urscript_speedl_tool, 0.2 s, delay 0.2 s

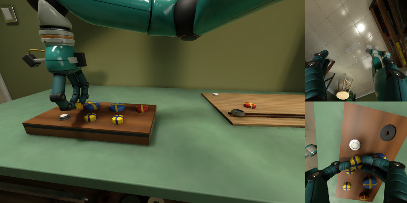R -203 130 302, 1 100 0, -11 0 99, 20, tips 0 -20 129, 12 18 131, -12 18 131. L -436 -114 -234, 0 100 -1, 69 1 73, 126, tips 0 75 145, 12 -74 147, -12 -74 147. Base. Head -40 21. Camera 197, 0 36 93, 100 0 0

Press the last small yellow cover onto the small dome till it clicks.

speedl(in_tool([0.000, 0.000, 0.000, 0.00, 0.00, 0.00]), a=5) # right
rq_move(243) # right
set_thumb([0.000, 0.000, 0.000]) # right
set_index([0.000, 0.000, 0.000]) # right
set_middle([0.000, 0.000, 0.000]) # right
speedl(in_tool([0.000, 0.000, 0.000, 0.00, 0.00, 0.00]), a=5) # left
rq_move(0) # left
set_thumb([0.000, 0.000, 0.000]) # left
set_index([0.000, 0.000, 0.000]) # left
set_middle([0.000, 0.000, 0.000]) # left
set_base([0.000, 0.000, 0.00])
set_head([0.00, 0.00])
